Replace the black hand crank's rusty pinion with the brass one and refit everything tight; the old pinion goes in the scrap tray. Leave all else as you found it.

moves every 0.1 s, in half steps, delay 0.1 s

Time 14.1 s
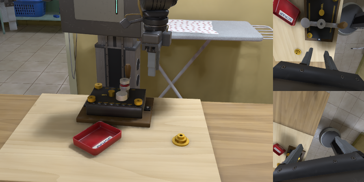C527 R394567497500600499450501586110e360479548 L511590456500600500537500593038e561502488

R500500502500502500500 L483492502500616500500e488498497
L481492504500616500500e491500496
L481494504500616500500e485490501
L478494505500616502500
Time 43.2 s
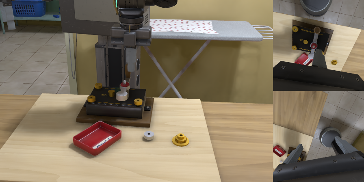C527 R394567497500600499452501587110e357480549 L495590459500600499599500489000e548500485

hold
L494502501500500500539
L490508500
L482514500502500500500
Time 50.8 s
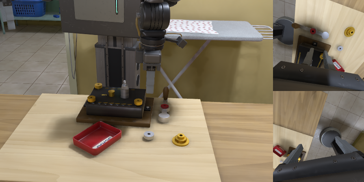C527 R394567497500600499452501587110e357479549 L508603452498600500488500401033e560511483

L470502479499604498500
L472504481499596498500
L478510487498570500500
L484514490500544500500
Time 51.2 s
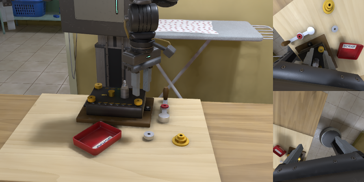C527 R394567497500600499452501587110e357479548 L502603447500600500425500434033e550510480

L495512495500520500500
L499504498
hold
hold
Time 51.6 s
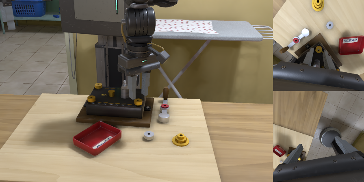C527 R394567497500600499452501587110e357479548 L500605446500600500417500445033e547511479

L500506500500506500500
L500514500500514500500
L500520500500524500500
L502524500500530500500
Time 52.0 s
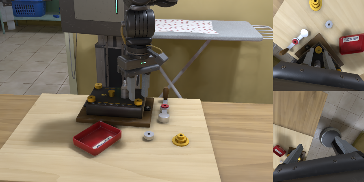C527 R394567497500600499452501587110e357479548 L500607446500600500413500451033e547512479

L502522500500526500500
L500516500500518500500
hold
hold
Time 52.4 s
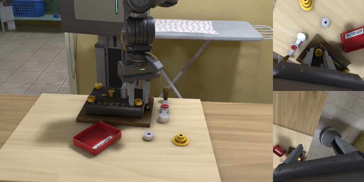C527 R394567497500600499452501587110e357479548 L500611446500600500406500466033e546513478

hold
L500500500500500500468
hold
hold
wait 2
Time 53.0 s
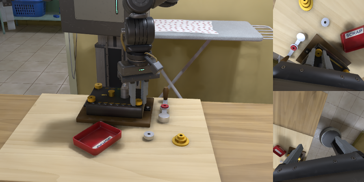C527 R394567497500600499452501587110e357479548 L500611446500600500406500467022e546514478

hold
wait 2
L500500500500452500500
L500500502500406500500
L500500502500388500500e509514498
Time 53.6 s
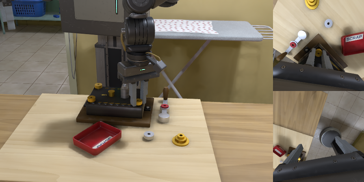C527 R394567497500600499452501587110e357479548 L500611446500600500416500445021e547514477

L500500502500386500500
L500500502500386500500
L500500500500386500500
L500500500500386500500
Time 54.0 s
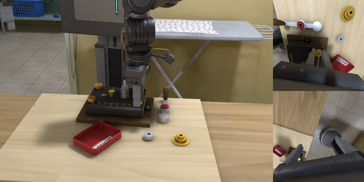C527 R394567497500600499452501587110e357480549 L500611446500600500484500401021e549518477

L500500500500384500500
L500498500500386500500e503510497
L500498500500386500500
L500500500500386500500e498498500
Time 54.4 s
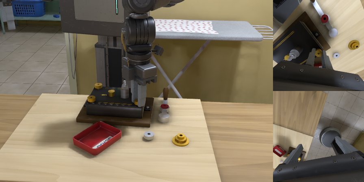C527 R394567497500600499451501587110e357479549 L500611446500600500564500423021e550522476

L500500500500386498500
L500500500500386498500e498502500
L500500500500386500500e498494501
L500500500500386500500
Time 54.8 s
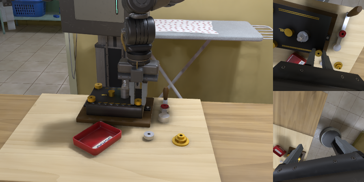C527 R394567497500600499452501587110e357479549 L500611446500600500600500497021e550523475

L500500500500388500500e500502500
L500500500500384500500e496494501
L500500500500384500500
L500500500500386500500e500500500
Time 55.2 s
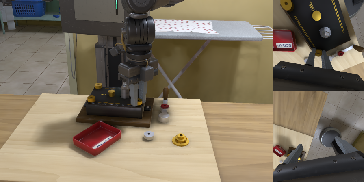C527 R394567497500600499452501587110e357480549 L500611446500600500568500573021e550522476

L500500500500386500500e498494501
L500500500500386500500
L500500502500386500500e500500500
L500500502500386500500e500494502
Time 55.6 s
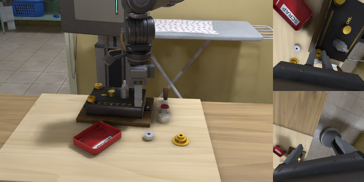C527 R394567497500600499452501587110e357479549 L500611446500600500490500600021e550522476

L500500502500388500500
L500500502500386500500e502500500
L500500502500386500500
L500500502500386500500e502506499
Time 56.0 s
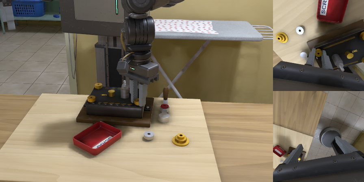C527 R394567497500600499452501587110e357480549 L500611446500600500419500559021e550522476

L500500502500394500500
L500500502500434500500
L500500502500476500500
hold
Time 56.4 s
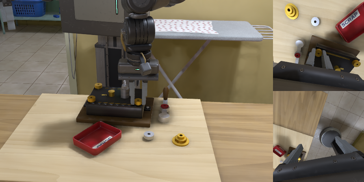C527 R394567497500600499452501587110e357479549 L500611446500600500400500502021e551524475

hold
L500500502500500500510
L500500502500500500508
hold
hold
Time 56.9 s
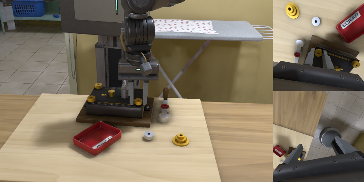C527 R394567497500600499452501587110e357479549 L500611446500600500400500501027e551524475

L500498500500508502500
L500500498500548500500
L500500498500590500500e493484503
L500500500500610500500
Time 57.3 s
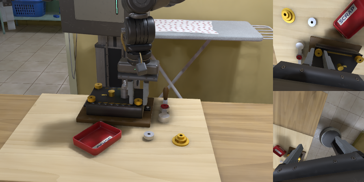C527 R394567497500600499452501587110e357479549 L500611446500600500401500516029e551524475

L500498502500614500500
L500500502500614500500e493482504
L500500500500614500500
L502498500500614500500
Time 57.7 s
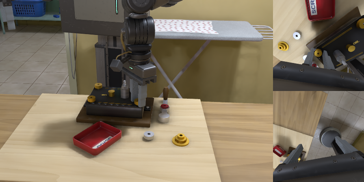C527 R394567497500600499452501587110e357479548 L500611446500600500454500589029e549520476

L500498500500614500500
L500498500500614500500
L500500500500614500500
L500500500500614500500e502506499
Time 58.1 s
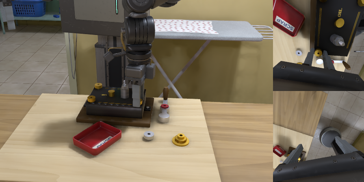C527 R394567497500600499452501587110e357479548 L500611446500600500536500593029e548517477

L500500500500616500500
L500500500500612500500
L500500500500614500500e502502500
L500500500500614500500
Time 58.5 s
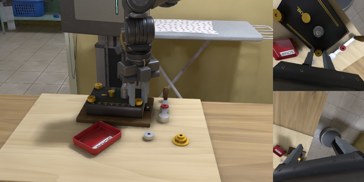C527 R394567497500600499452501587110e357479549 L500611446500600500594500534029e548516477

L500500500500614500500e504500501
L500498500500614502500
L500500500500614500500e502498500
L500500500500614500500e502506499
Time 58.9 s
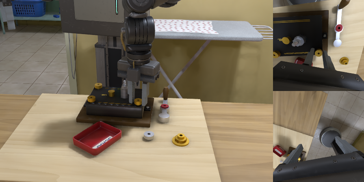C527 R394567497500600499452501587110e357479549 L500611446500600500588500452029e548517477

L500500500500614500500
L500500500500612500500e502500500
L500500502500614500500e502504499
L500500500500614500500
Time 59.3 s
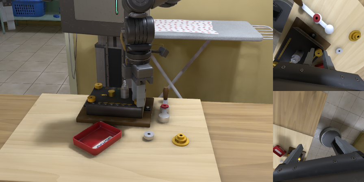C527 R394567497500600499452501587110e357480549 L500611446500600500523500403029e548517477

L500500500500614500500e502502500
L500498500500614500500
L502500500500614500500
L500500500500614500500
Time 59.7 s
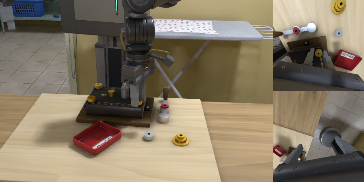C527 R394567497500600499452501587110e357480549 L500611446500600500441500419029e548517477

L500500502500606500471
L500498502500566500500
L500500500502526500500
hold
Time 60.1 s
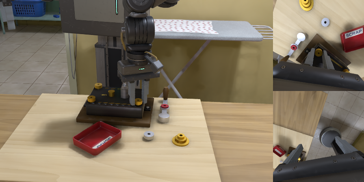C527 R394567497500600499452501587110e357480549 L500611446500600500405500468024e547514478

L500500500500492500500
L500500500500452500500
L500500500500410500500
L500500500500390500500
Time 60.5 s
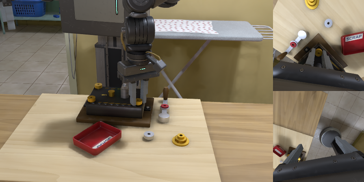C527 R394567497500600499452501587110e357480549 L500611446500600500415500447023e547515478

L500500500500386500500
L502500500500386500500e505514495
L502500500500386500500
L502500500500386500500
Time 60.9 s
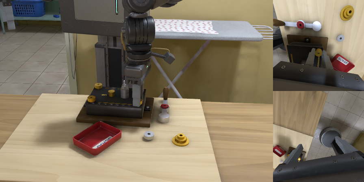C527 R394567497500600499452501587110e357479549 L500611446500600500484500401023e549519476

L502500500500386500500
L502500500500386500500
L501500502500386500500e498500500
L501500502500384500500e496494501
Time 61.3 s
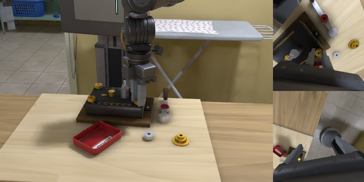C527 R394567497500600499452501587110e357479549 L500611446500600500563500423023e551523475

L501500502500386500500
L501500502500386500500e498496501
L500500502502386500500
L500500502500386500500e500500500
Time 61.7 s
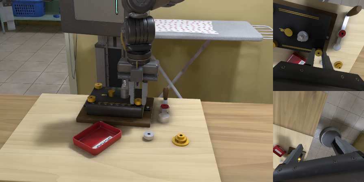C527 R394567497500600499452501587110e357480549 L500611446500600499600500496023e550522476

L500500502500386500500e498492501
L500500502500386500500
L500500502500384500500e502506499
L500500502500386500500e500494502
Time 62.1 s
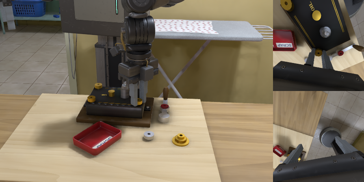C527 R394567497500600499451501587110e357480549 L501611446500600500569500573023e550522476

L500500502500386500500
L500500502500386500500e500498500
L500500502500386500500e500498500
L498500501500386500500
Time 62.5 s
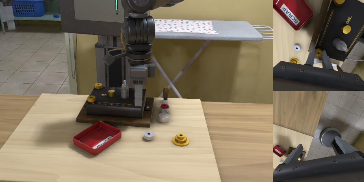C527 R394567497500600499451501587110e357479549 L501611446500600500491500600023e550522476

L498500501500386500500e500496502
L498500500500384500500
L498500500500386500500e504506499
L500500500500386500500
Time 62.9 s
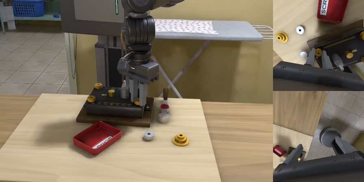C527 R394567497500600499452501587110e357480549 L500611446500600500419500559023e550522476

L500500500500394500500
L500500500500432500500
hold
hold
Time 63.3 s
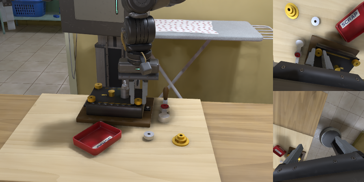C527 R394567497500600499452501587110e357479549 L500611446500600500400500502023e551525475

L500500500500500500500
hold
L500500500500500500510
L500500500500500500507
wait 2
L500500500500508500500
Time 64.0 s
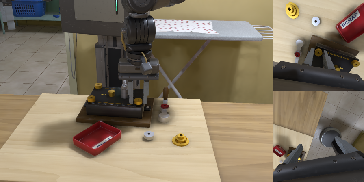C527 R394567497500600499452501587110e357479549 L500611446500600500400500501030e551525475

L500500500500548500500e495488503
L500500500500590500500
L500498500500610500500
L500500500500612500500e495480505
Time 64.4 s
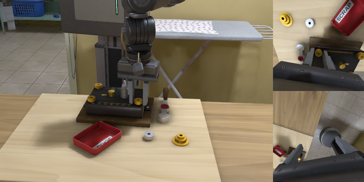C527 R394567497500600499452501587110e357480549 L500611446500600500406500535030e551523475

L500500500500614500500
L500500500500614500500
L500500502500614500500e495480505
L500500502500614500500
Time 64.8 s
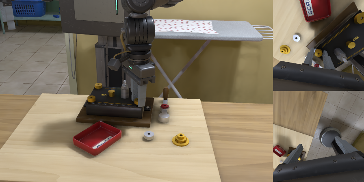C527 R394567497500600499452501587110e357480549 L500611446500600500464500593030e549520476

L500498500500614500500
L500498500500612500500e502500500
L500500500500614500500
L502502500500614500500e504504499
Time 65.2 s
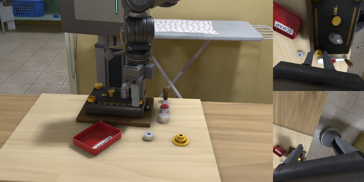C527 R394567497500600499452501587110e357479549 L500611446500600500546500589030e548517477

L500500500500614500500
L500500500500614500500
L500498500500614500500e502502500
L500500500500614500500
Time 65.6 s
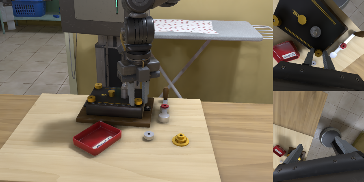C527 R394567497500600499452501587110e357479548 L500611446500600500597500525030e548516477

L500500500500614500500e504506499
L500498500500616500500
L500500500502614500500
L500500500500614500500e502502500
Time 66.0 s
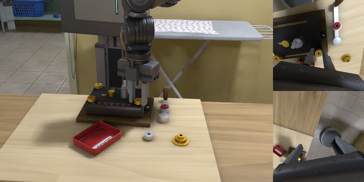C527 R394567497500600499452501587110e357479549 L500611446500600500582499443030e548517477

L500500500500614502500
L500500500500614500500
L500498500500614500500e500500500
L500500502500614500500
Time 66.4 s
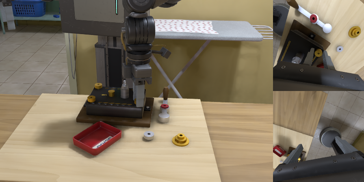C527 R394567497500600499452501587110e357480549 L500611446500600500523500403030e548516477

L500500500500614500500e502504499
L500500500500616500500
L500500500500614500500
L500500500500606500470
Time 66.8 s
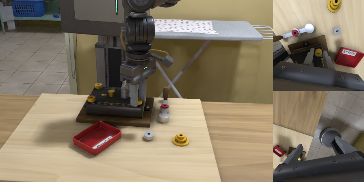C527 R394567497500600499452501587110e357479549 L500611446500600500433500425030e548517477

L500498500500566500500
L500500502500524500500
hold
L500500502500492500500
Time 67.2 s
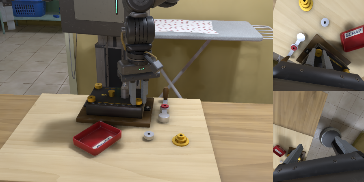C527 R394567497500600499452501587110e357480549 L500611446500600500405500467022e547515478

L500500502500454500500
L500500502500410500500
L500500502500388500500
L500500502500384500500
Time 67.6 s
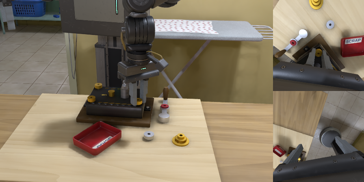C527 R394567497500600499452501587110e357480549 L500611446500600500421500439021e548516477

L500500502500384500500
L500500500500386500500
L500500500500386500500
L500500500500386500500e505512497
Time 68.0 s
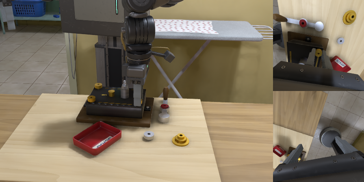C527 R394567497500600499452501587110e357480549 L500611446500600500494500400021e550521476

L500500500500386500500e500494502
L500500500500384500500
L500500500500386500500e502506499
L500500500500386500500e500494502
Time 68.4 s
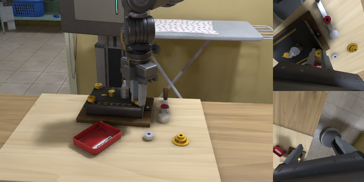C527 R394567497500600499452501587110e357480549 L500611446500600500571500430021e550522476

L500500500500386500500
L500500500500386500500e502500500
L500500500500384500500e500498500
L500500500500386500500
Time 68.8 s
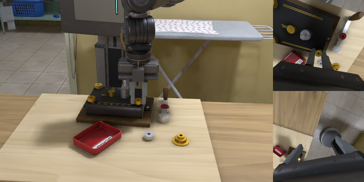C527 R394567497500600499452501587110e357480549 L500611446500600500600500507021e550522476

L500500500500386500500e500500500
L500500500500386500500e498492501
L500500500500384500500
L500500500500386500500e500500500
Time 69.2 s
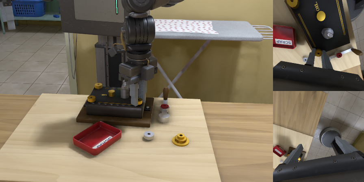C527 R394567497500600499452501587110e357479549 L500611446500600500561500579021e550521476

L500500500500386500500e498494501
L500500500500386500500
L500498500500386500500e500500500
L500498500500386500500e498494501
